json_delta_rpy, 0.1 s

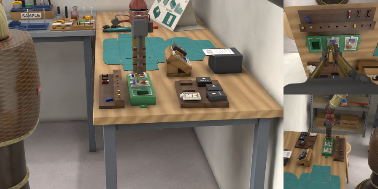R 558 3 95, 0 0 -100, -9 100 0, 8. Base. Camera 569 -1565 603, 0 93 -36, 100 0 -1

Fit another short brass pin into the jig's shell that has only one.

{"arm": {"position": {"x": -0.8, "y": 0.1, "z": -0.8}, "rotation": {"roll": -0.1, "pitch": 0.1, "yaw": 0.0}, "grip": 0.00}}
